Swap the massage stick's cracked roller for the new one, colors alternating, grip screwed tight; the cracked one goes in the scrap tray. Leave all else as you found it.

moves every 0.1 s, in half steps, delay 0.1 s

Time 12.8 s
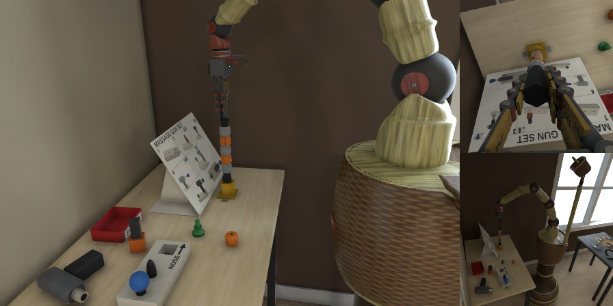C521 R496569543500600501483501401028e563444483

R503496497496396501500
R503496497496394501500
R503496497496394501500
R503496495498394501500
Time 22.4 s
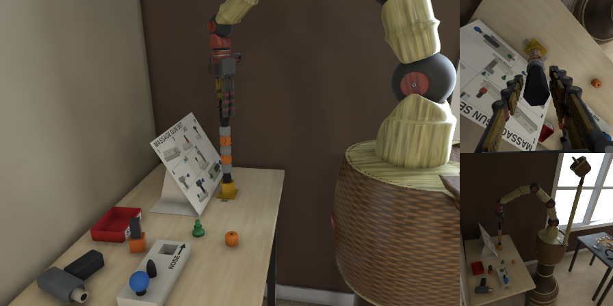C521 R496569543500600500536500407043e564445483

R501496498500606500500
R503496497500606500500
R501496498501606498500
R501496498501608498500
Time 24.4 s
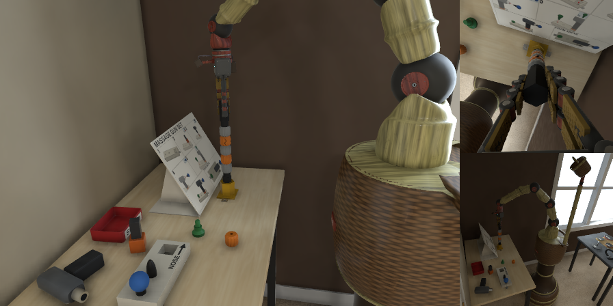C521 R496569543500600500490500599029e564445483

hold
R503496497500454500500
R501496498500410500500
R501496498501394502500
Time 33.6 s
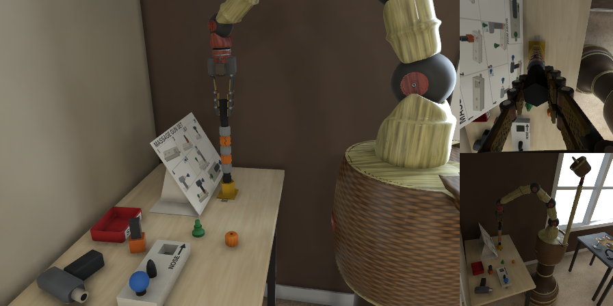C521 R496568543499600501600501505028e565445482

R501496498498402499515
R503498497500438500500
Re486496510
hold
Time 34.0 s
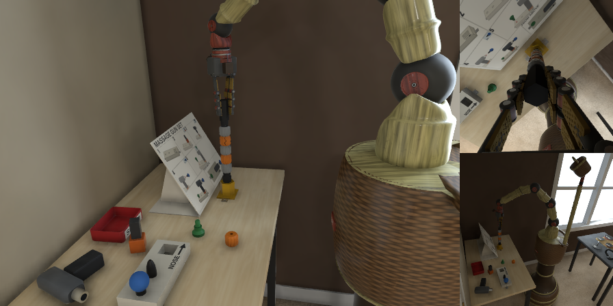C521 R496568543499600501580500559031e564445483

R499496498
hold
R501494498500508500500
R503494497500544500500
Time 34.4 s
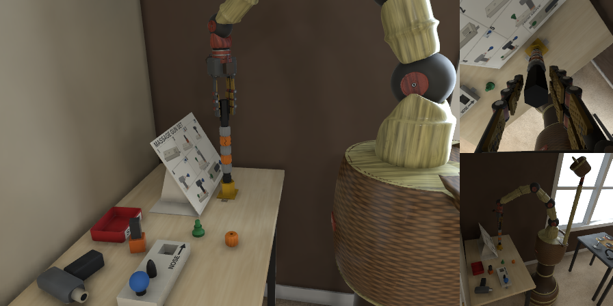C521 R495568543500600500581500559043e564445483

R503496497500584500500
R501498498499602498500
R501496498499606498500
R501496498502606499500
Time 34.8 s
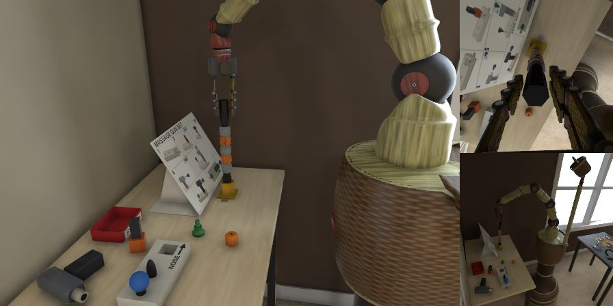C521 R496568543500600500600500501043e564445483

R503496497502606499500
R503496495499608498500
R501496498499608498500
R501498498502606499500
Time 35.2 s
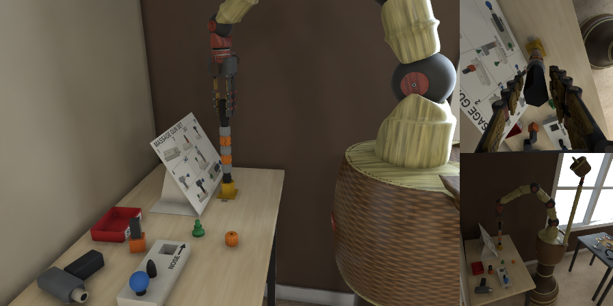C521 R496568543500600500569500428043e564445483

R501498498502606499500
R503496497500606500500
R501494498500606500500
R501496498499606498500
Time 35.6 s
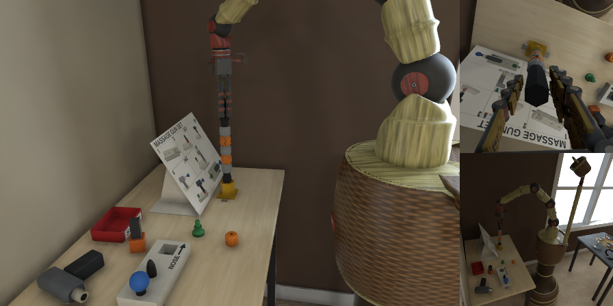C521 R496568543500600500496500400043e564445483

R501496498499606498500
R503498497500606500500
R503496497502606499500
R503496497501606498500
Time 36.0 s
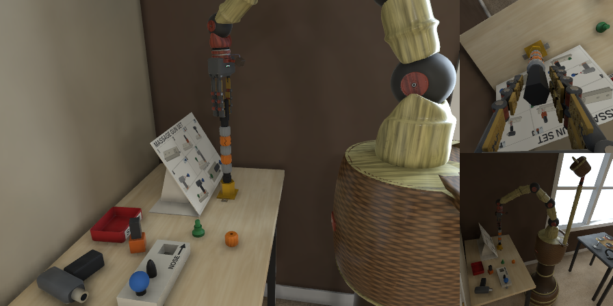C521 R496568543500600500425500434043e564445483

R501496498499606498500
R501496498500606500500
R501496498502606499500
R503496497502606499500
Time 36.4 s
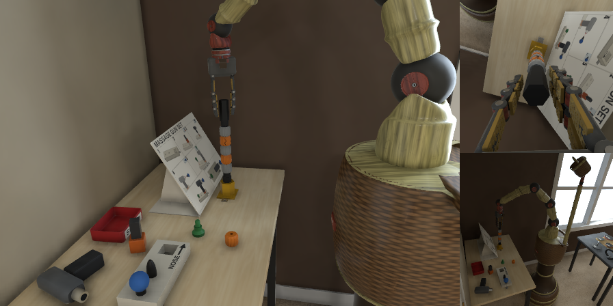C521 R496568543500600500400500508043e564445483

R503496497500606500500
R501496498500606500500
R501496498500606500460
R501496498502606499460
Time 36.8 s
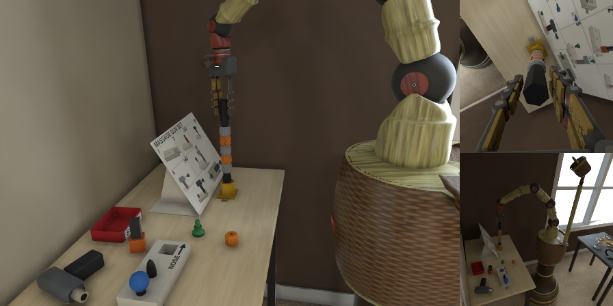C521 R496568543500600500429500570043e564445483

R501496498502600499460
R501496496500562500500
R503496495500522500500
R503498497500504500462
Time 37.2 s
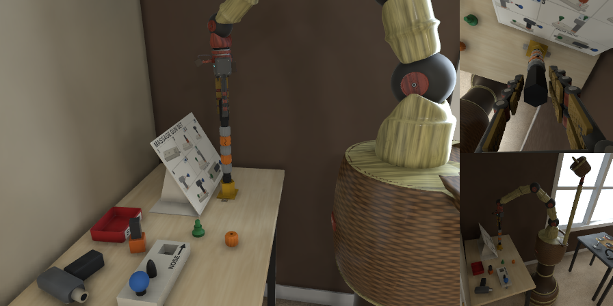C521 R495568543500600500488500599038e564445483

hold
hold
hold
hold
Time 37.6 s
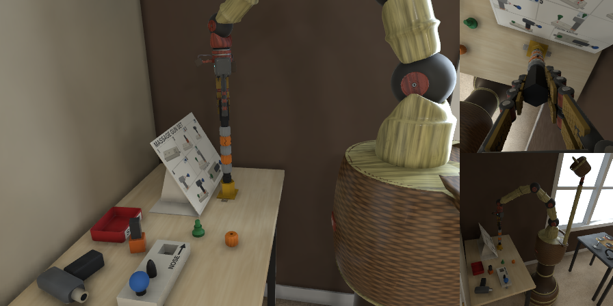C521 R496568543500600500490500599029e564445483

hold
hold
R501498498500456500500
R501496498500414500500
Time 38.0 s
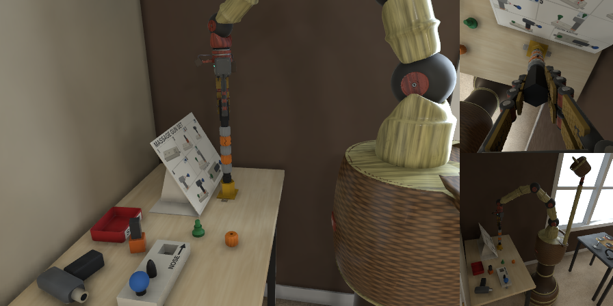C521 R496568543500600500486500599028e564445483

R501496498500400500500
R501496498499398502500
R503496497499398502500
R501496498499400502500
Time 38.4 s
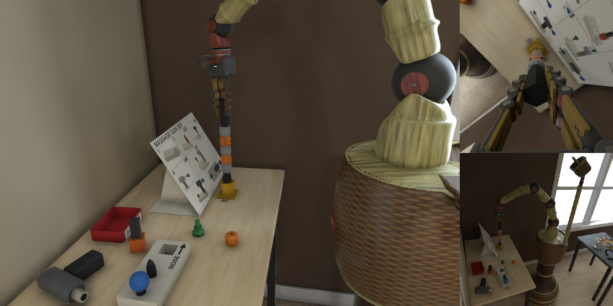C521 R496568543500600500428500569028e564445483

R501498498498400501500
R501498498498398501500
R503496497499398502500
R503496497499398502500
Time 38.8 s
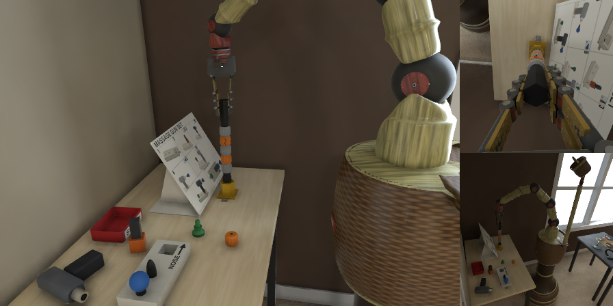C521 R496568543501600501400501490028e564445483

R501496498498398501500
R501496496496400501500
R501498496496400501500
R503498497496398501500
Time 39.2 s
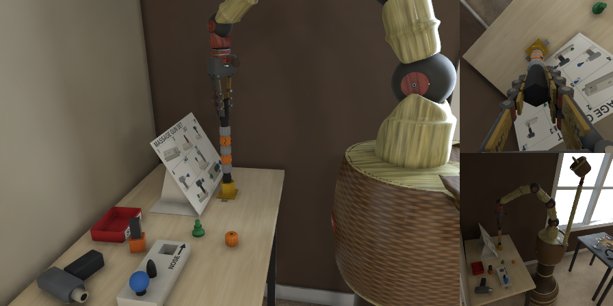C521 R496568543500600501435501424028e564445483

R503498497498398501500
R503498495498398501500
R501496496498398501500
R501496498496400499500
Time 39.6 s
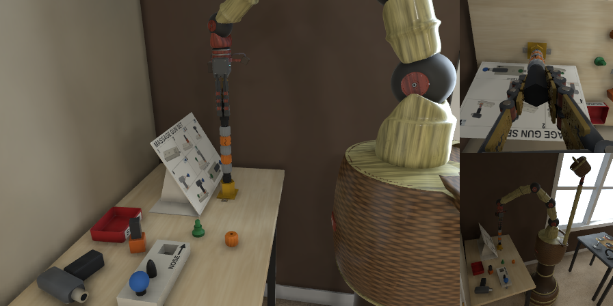C521 R496568543500600502506502400028e564445482

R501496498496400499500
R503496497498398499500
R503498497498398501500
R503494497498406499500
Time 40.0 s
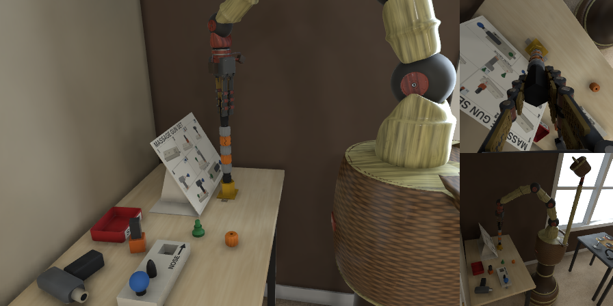C521 R495568543499600501574501432028e565445482

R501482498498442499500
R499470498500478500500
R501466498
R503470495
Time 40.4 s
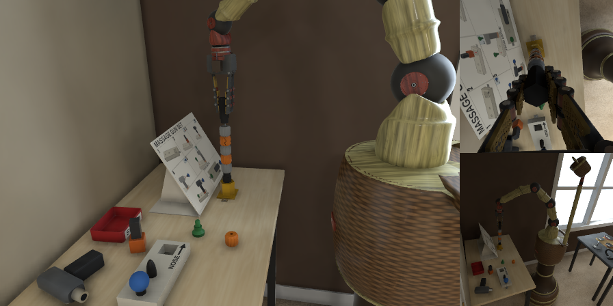C521 R495565543500600500593500463029e565444482

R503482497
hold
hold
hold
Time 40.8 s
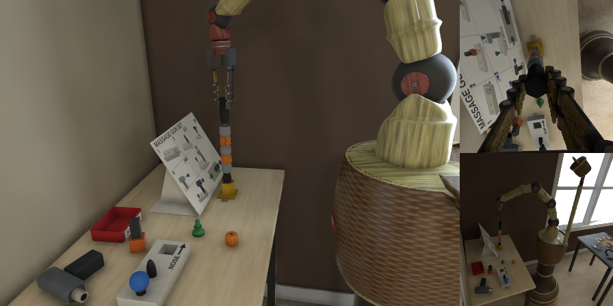C521 R496562543500600500593500463029e566443481

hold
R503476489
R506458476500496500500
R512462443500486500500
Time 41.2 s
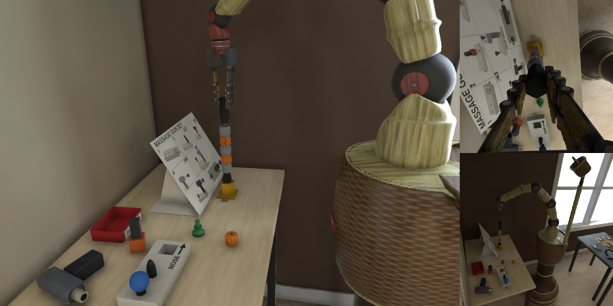C521 R496559542500600500593500463028e568441479

R518484412500478500500
R520504397500472500500
R519520400500470500500
R516548421498466501500
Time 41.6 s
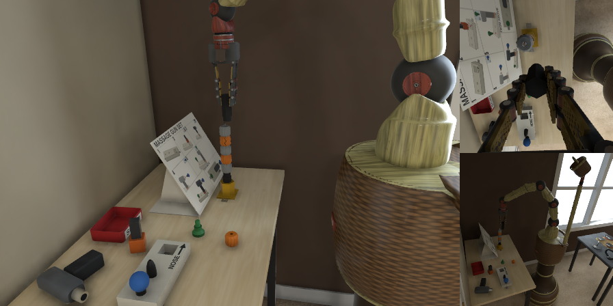C521 R499557523500600501598500480028e574435468

R514574443498464501500
R511590456498464501500
R509594462498464501500
R510596462498464501500
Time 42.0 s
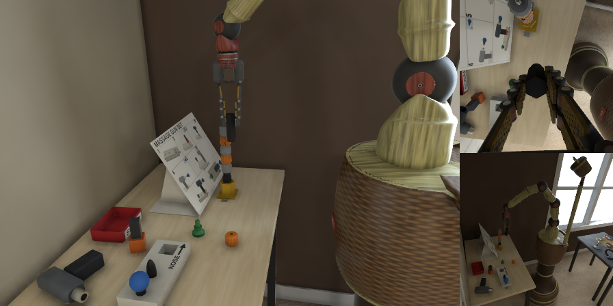C521 R501575511500600500600500507028e569439468

R510596460501464502500
R510596462501466502500
R510598466501468502500
R506600476501476502500
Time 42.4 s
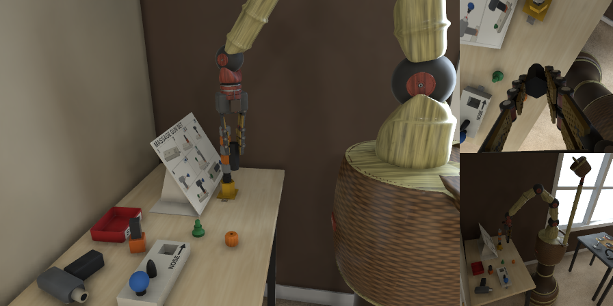C521 R503594504500600500595500530028e562445470

R506600484500484500500
R504590491500490500500
R503578495
R501556498
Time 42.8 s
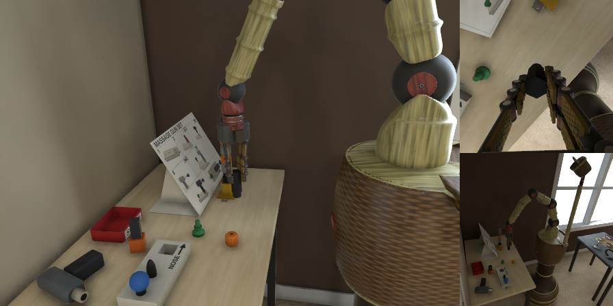C521 R504618500501600500590499544028e549459475

R502536499501500502500
R504516499
hold
hold
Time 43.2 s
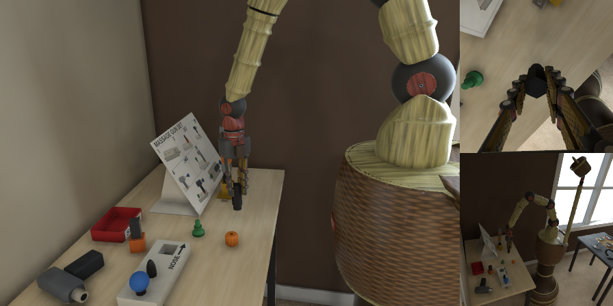C521 R504626500500600500590500544028e547463477

hold
hold
hold
R500496500
R500496500
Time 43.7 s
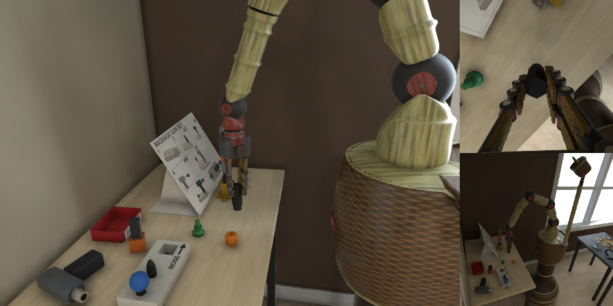C521 R504626500500600500590500544028e547463477

hold
hold
R501514498503500503500
R503530497505500505500
R503532497505500503500
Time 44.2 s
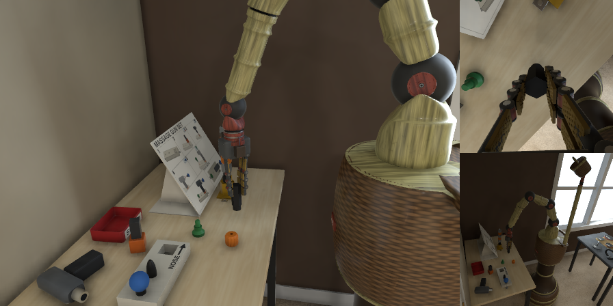C521 R504628500499600501590500544028e545465477

R501524498
R503518497
R504514499502500501522
R502506499
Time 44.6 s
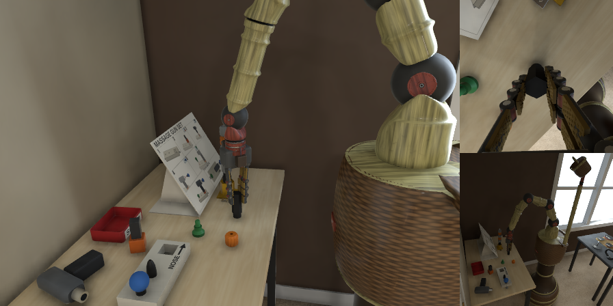C521 R504634500498600503590500544028e543469478

hold
hold
R502504499
hold
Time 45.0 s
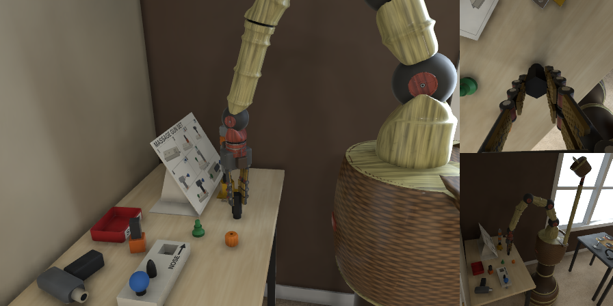C521 R504635500498600504590500544032e542469478

hold
R504494499
hold
hold
